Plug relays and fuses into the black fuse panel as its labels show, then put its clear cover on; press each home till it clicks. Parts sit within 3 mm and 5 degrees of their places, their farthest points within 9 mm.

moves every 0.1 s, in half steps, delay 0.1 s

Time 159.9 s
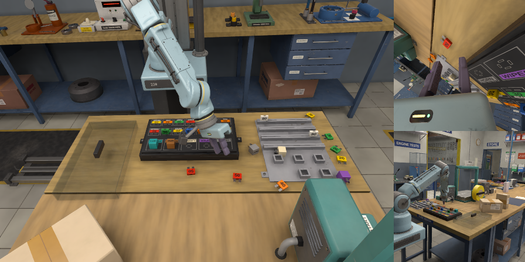C541 R514639382532586461447550569034e459546454

R552518468500532520500e637524513
R554518466498532522500e633538517
R552518468496532522500e623552518
R539522476492530521500
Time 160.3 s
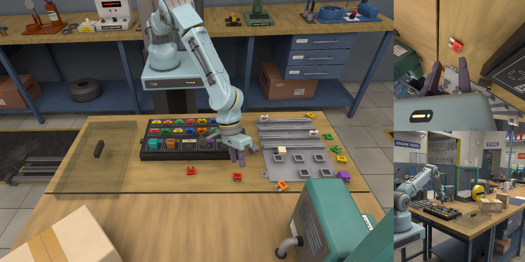C541 R526643375508589456459543580034e487554457

R526524485490532517500
R513514491491556493500
R502504496492580465500
R496498498491592451500
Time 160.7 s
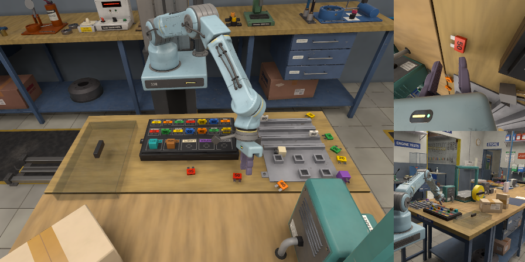C541 R530646373494587452498548588034e501561460

R498500500492594449500
R500500500494596449500
R500500500494596447500
R500500500492594449500
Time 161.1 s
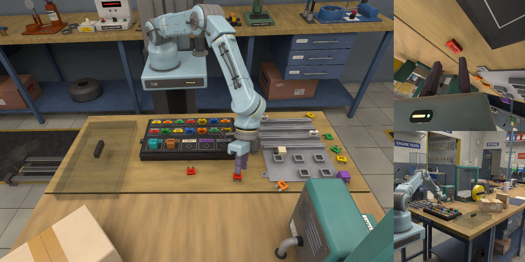C541 R530646373494588452572537559034e505562463

R498500500492594449500
R500500500494594449500
R500500500493588451500
R502500500495554471500
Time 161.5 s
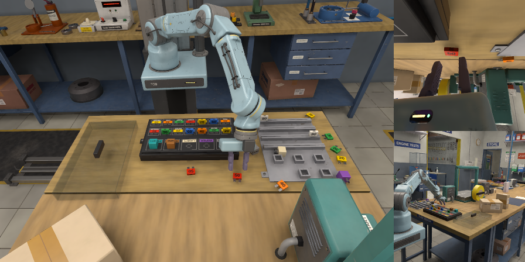C541 R530646373494587452600508502034e509563465

R500500500
R498500498500502498500
hold
hold
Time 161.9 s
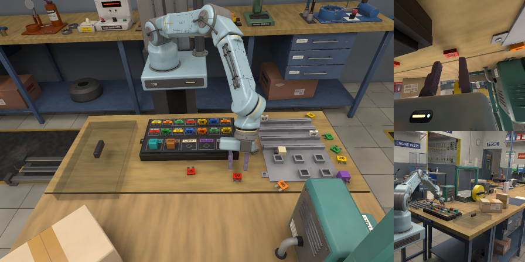C541 R529646373494587452599499486034e510564466

hold
R500510496
R499520492
R499524492
R499518494500498500500
